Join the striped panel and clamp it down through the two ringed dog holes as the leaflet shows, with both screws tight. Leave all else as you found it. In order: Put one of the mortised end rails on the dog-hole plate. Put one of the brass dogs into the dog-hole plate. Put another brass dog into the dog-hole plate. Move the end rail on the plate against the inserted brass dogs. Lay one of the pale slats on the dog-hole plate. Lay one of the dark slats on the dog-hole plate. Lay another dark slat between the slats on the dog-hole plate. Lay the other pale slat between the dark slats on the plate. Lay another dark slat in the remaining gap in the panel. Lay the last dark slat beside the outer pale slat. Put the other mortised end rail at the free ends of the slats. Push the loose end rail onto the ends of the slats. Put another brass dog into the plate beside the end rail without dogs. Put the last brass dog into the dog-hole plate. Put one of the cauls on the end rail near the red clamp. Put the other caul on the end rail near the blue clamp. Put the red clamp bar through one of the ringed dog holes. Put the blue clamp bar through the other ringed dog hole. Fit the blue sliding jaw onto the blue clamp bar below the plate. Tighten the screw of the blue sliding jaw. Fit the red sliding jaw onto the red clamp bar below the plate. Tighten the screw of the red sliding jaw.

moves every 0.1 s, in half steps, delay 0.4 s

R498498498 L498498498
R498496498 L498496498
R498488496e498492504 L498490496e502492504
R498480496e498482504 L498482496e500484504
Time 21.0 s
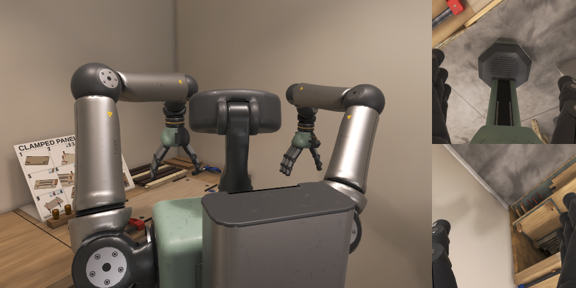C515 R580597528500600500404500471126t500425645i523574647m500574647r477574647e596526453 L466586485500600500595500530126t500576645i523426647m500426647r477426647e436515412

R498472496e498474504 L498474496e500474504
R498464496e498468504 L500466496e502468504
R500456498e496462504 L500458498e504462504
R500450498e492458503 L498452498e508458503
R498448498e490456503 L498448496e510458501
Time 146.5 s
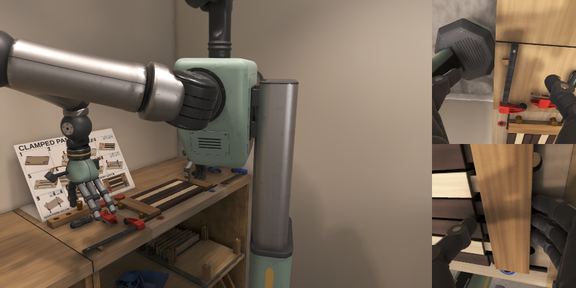C515 R472635599487598482558522578063t500458645i523540646m500540647r477540646e540520607 L405602449500600499419500558099t500559645i523398629m500442646r477398629e404502382

R502498498500500500500r500496501
Rm500496500
Ri500497500m500496500r500494500
hold
hold
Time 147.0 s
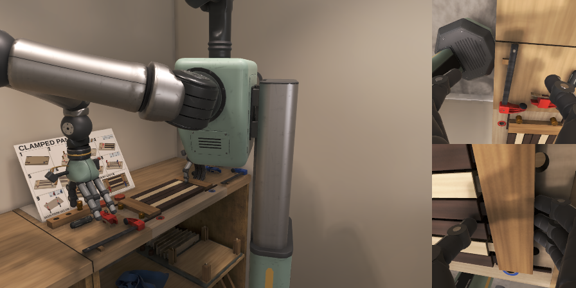C515 R471635598487598483558521579066t500458645i523542647m500543647r477544647e539520608 L406602449500600499419500558099t500559645i523398629m500442646r477398629e404502382

Rm500497500r500495499
R500496494r500495499
R502478496m500497500r500495499
R504452500500502500500r500494500
R498448494500522498500
R493462483501550492500i500500499m500499500r500499500
R488480477501568488500i500501500m500501500r500503500
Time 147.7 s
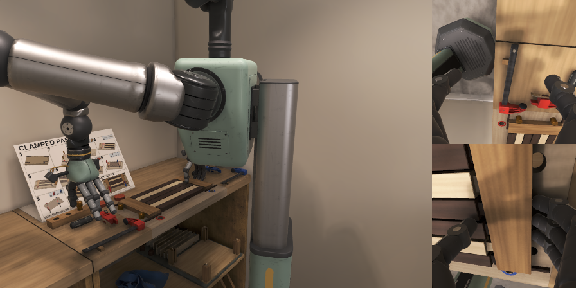C515 R471635599488598483558521579064t500458645i523540647m500540647r477541647e540519607 L405602449500600499419500558099t500559645i523398629m500442646r477398629e404502382

R486494477501574488500i500501500r500504500e482514507
R484500475503576488500
R484500473503576486500m500501500
R486500473501576486500
R486500473501576488500
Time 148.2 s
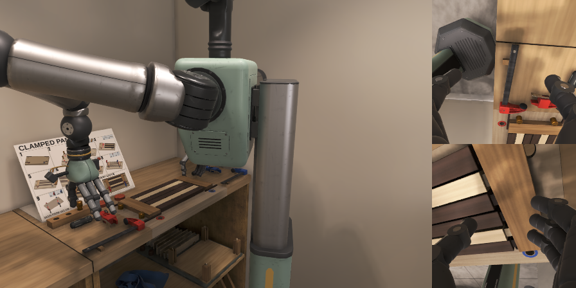C515 R469626596488599488585517550062t500458645i523539646m500538647r477537646e542519606 L406602449500600499419500558099t500559645i523398629m500442646r477398629e404502382

R486500473503576488500
R486500475503572488500
R487500479503562488500
R491500485501548490500
R497500490500530496500
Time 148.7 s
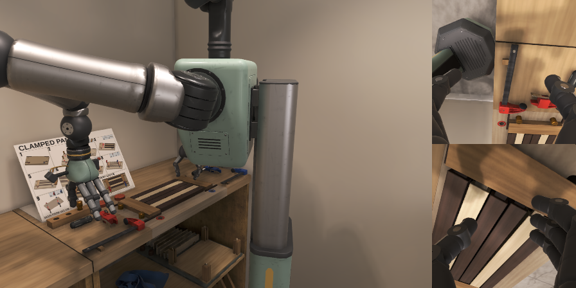C515 R465626589494600497598505481063t500458645i523539647m500539647r477539646e530522611 L405602449500600499419500558099t500559645i523398629m500442646r477398629e404502382

hold
hold
hold
R577500461489500483500
R641504431482500469500
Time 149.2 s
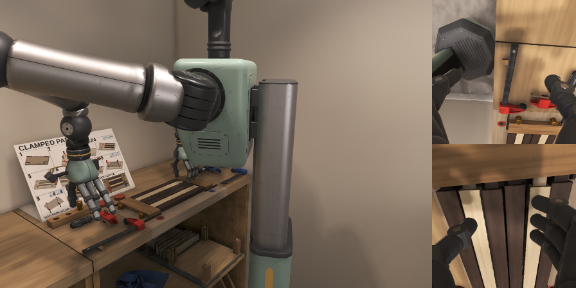C515 R462627585500600500581499441063t500458645i523539647m500539647r477539646e522524612 L405602449500600499419500558099t500559645i523398629m500442646r477398629e404502382

R608510447488500477500
R542516479
R504516496
R496514500
R498510498
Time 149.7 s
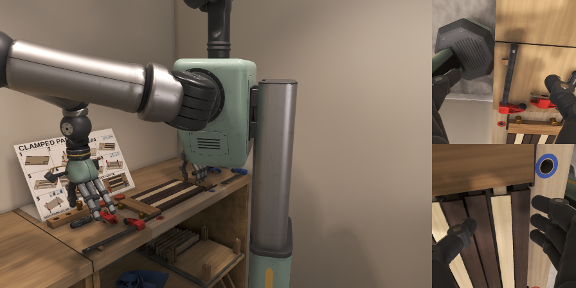C515 R477628578512599493579486441063t500458645i523539647m500539647r477539646e527523611 L405602449500600499419500558099t500559645i523398629m500442646r477398629e404502382

R502504498
R504500498
hold
R500500500
hold
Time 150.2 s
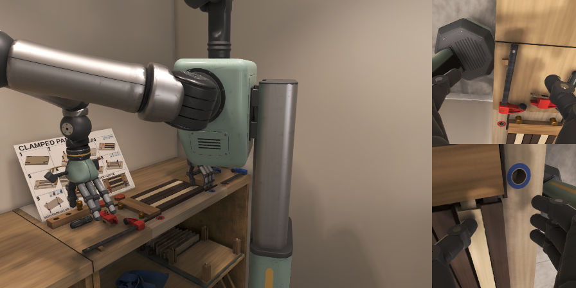C515 R482632576515598491579482441062t500459645i523539647m500539647r477539646e526524612 L405602449500600499419500558099t500559645i523398629m500442646r477398629e404502382

R496500502
R496500502
Rt500499501
Rt500498501
R500496500
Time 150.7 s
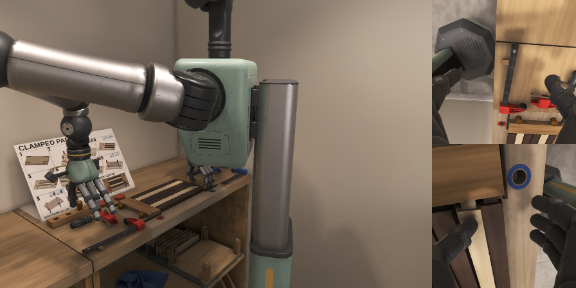C515 R482632576515598491579482441061t500460645i523539647m500539647r477539646e525524612 L405602449500600499419500558099t500559645i523398629m500442646r477398629e404502382

R500488500t500497501
R500476500t500498500
R490468503502500502500
R430476531511498515500t500500499
R376492558518498527500
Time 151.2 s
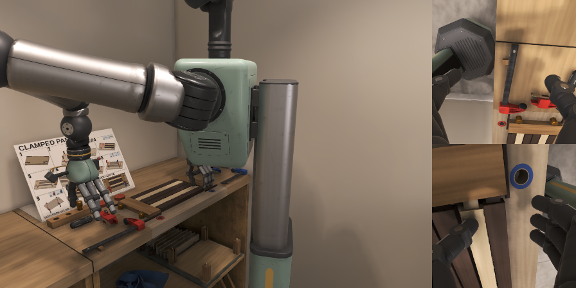C515 R481631576515598491579482441062t500459645i523539647m500539647r477539646e526524612 L405602449500600499419500558099t500559645i523398629m500442646r477398629e404502382

R405498544515500521500
R467498514
R498498500
hold
R517498491498500498500
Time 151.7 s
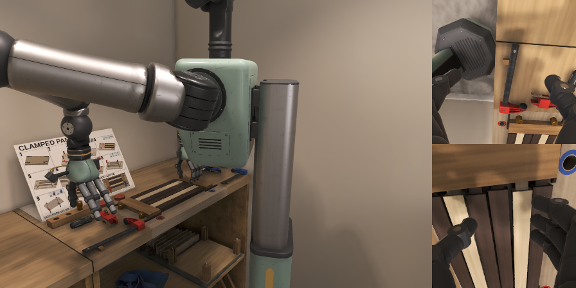C515 R462627585502600500581498441063t500459645i523539647m500539647r477539646e521524612 L405602449500600499419500558099t500559645i523398629m500442646r477398629e404502382

R579504459489500485500
R635508433482500475500
R600512449485500481500
R537516480
R504516496
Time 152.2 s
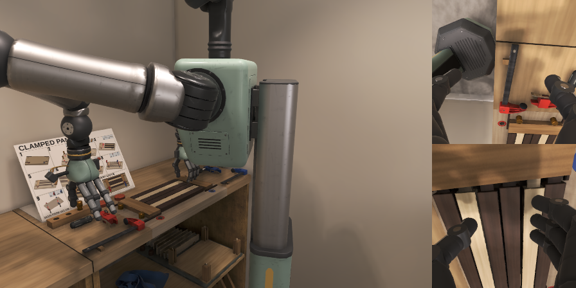C515 R469627582507600497580493441063t500459645i523539647m500539647r477539646e524524612 L405602449500600499419500558099t500559645i523398629m500442646r477398629e404502382

R498514500
R500510498
R502506496
R502504496
Rt500500501
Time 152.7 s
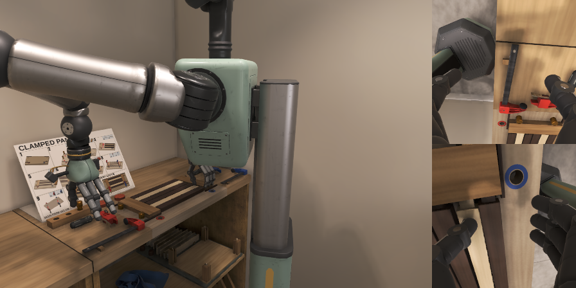C515 R482631575515598491579482442063t500459645i523539647m500539647r477539646e527523611 L405602449500600499419500558099t500559645i523398629m500442646r477398629e404502382

R500502498
R498502500
R496502502
Rt500498501
R498502500
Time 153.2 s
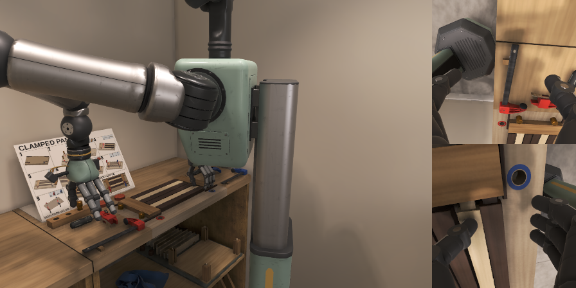C515 R482632576514599491579483441062t500459645i523539647m500539647r477539646e526523612 L406602449500600499419500558099t500559645i523398629m500442646r477398629e404502382

Rt500496501
R500496500
R500490500t500495500
R500476498
R490466503502500502500t500500499
R430476531511500517500
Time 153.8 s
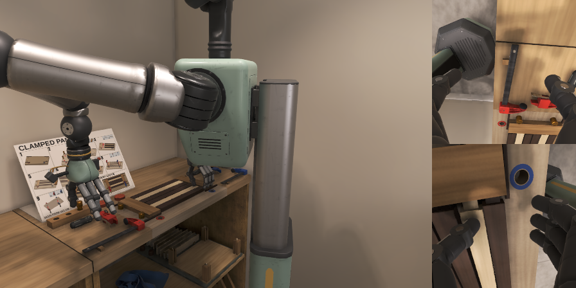C515 R481632576514599491579483442060t500461645i523539647m500539647r477539646e526523612 L406602449500600499419500558099t500559645i523398629m500442646r477398629e404502382

R376492558520500527500t500501500
R405498542515500519500
R465498514
hold
R506498496502500502500
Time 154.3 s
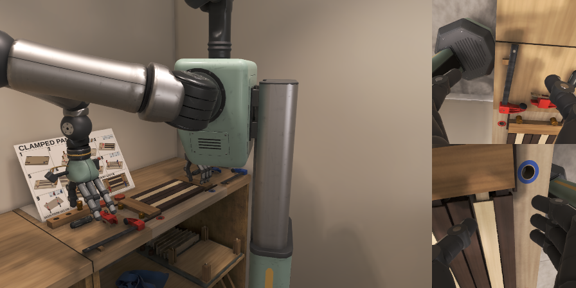C515 R471627581506600496580493441063t500459645i523539647m500539647r477539646e523524612 L406602449500600499419500558099t500559645i523398629m500442646r477398629e404502382

hold
R502498498
hold
hold
hold
